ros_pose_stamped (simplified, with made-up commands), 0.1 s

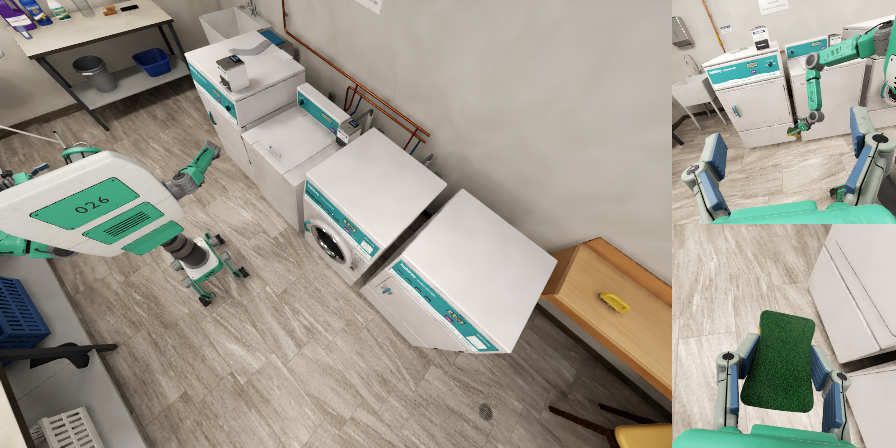R 478 -383 645, 72 -25 -64, -33 -94 0, 53. L 441 186 1181, 3 -99 -15, -100 -3 2, 116. Base. Camera -1036 -331 2276, 26 -36 -90, -66 -74 11
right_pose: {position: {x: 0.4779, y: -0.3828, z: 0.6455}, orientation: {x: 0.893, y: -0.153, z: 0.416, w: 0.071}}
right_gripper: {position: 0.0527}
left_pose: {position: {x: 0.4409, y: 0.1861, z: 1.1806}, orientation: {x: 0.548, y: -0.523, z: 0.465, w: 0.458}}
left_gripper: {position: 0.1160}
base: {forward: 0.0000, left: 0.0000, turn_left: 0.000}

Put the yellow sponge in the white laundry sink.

right_pose: {position: {x: 0.4780, y: -0.3829, z: 0.6454}, orientation: {x: 0.893, y: -0.153, z: 0.416, w: 0.071}}
right_gripper: {position: 0.0519}
left_pose: {position: {x: 0.4410, y: 0.1857, z: 1.1807}, orientation: {x: 0.547, y: -0.523, z: 0.465, w: 0.459}}
base: {forward: 0.0241, left: 0.0034, turn_left: -0.009}
